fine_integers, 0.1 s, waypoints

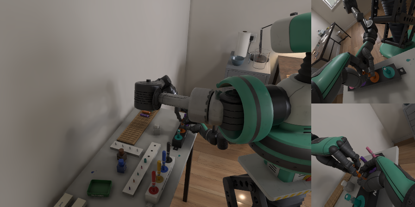R 458 200 73, 44 87 -21, 89 -45 1, 7, tips 17 36 124, 24 58 125, 8 58 124, -11 43 56, -22 42 51. L 462 205 110, 0 -1 -100, 40 92 -1, 0, tips 16 -38 123, 25 -54 125, 5 -53 124, -10 -43 56, -22 -42 51. Base. Camera -469 573 840, 82 -20 -54, -24 -97 0
45769,20004,7304,-17356,-10747,-14056,715,1696,3583,12434,2438,5838,12506,774,5759,12410,-1052,4313,5554,-2204,4152,5082,46221,20486,11039,6446,30740,-101,27,1581,-3846,12337,2505,-5430,12531,543,-5316,12404,-982,-4251,5589,-2187,-4162,5074,0,0,0

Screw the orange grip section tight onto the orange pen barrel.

45588,20041,7319,-17307,-10710,-14076,0,1814,6173,11325,2234,4871,12149,489,4269,11672,-1077,4347,5531,-2160,4148,5079,46154,20215,11063,19609,24581,-104,0,1669,-5157,11844,2184,-4627,12179,540,-4819,12202,-1039,-4109,5722,-2133,-4123,5107,-11,7,0
